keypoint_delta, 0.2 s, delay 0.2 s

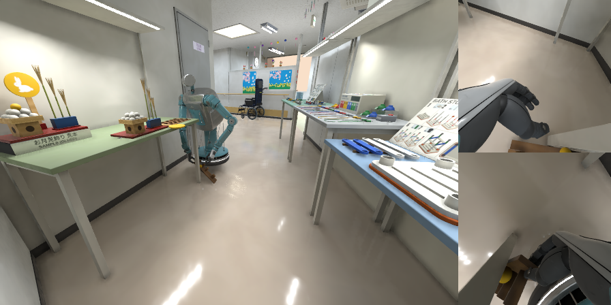R -400 807 1755, 82 52 -25, -46 85 24, 7, tips 14 32 125, 21 53 125, 6 55 126. L -253 721 1621, -70 69 19, -13 -38 92, 42, tips 15 -18 125, 21 -75 126, 4 -75 126. Base. Camera 1036, -1 37 93, 100 1 0

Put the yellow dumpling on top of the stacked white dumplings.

R500500500497503501504492498t505535484i499478490m500489495 L519486548518527486519512481t500500500
